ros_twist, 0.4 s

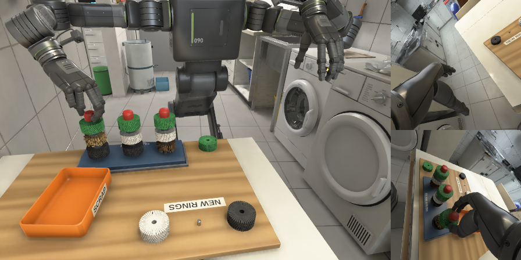R 453 -411 169, -1 0 -100, 62 78 -1, 36, tips 14 21 124, 24 73 125, 7 73 125, -10 42 58, -22 41 52. L 481 183 259, 0 0 -100, -100 0 0, 96, tips 15 12 123, 21 -106 124, 4 -106 125, -13 -107 122, -28 -104 102. Base. Camera 1025 -252 421, -85 18 -49, 20 98 1

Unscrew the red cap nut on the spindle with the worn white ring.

right_twist: {linear: {x: 0.000, y: 0.000, z: 0.002}, angular: {x: -0.01, y: 0.01, z: -1.54}}
right_gripper: {position: 0.039}
right_thumb: {thumb_x: 0.000, thumb_y: 0.000, thumb_z: 0.000}
right_index: {index_x: -0.001, index_y: -0.005, index_z: -0.001}
right_middle: {middle_x: 0.000, middle_y: -0.004, middle_z: 0.002}
right_ring: {ring_x: 0.000, ring_y: -0.002, ring_z: 0.010}
right_little: {little_x: 0.001, little_y: -0.002, little_z: 0.010}
left_twist: {linear: {x: 0.000, y: 0.000, z: 0.000}, angular: {x: 0.00, y: 0.00, z: 0.00}}
left_gripper: {position: 0.096}
left_thumb: {thumb_x: 0.000, thumb_y: 0.000, thumb_z: 0.000}
left_index: {index_x: 0.000, index_y: 0.000, index_z: 0.000}
left_middle: {middle_x: 0.000, middle_y: 0.000, middle_z: 0.000}
left_ring: {ring_x: 0.000, ring_y: 0.000, ring_z: 0.000}
left_little: {little_x: 0.000, little_y: 0.000, little_z: 0.000}
cmd_vel: {linear: {x: 0.000, y: 0.000}, angular: {z: 0.000}}
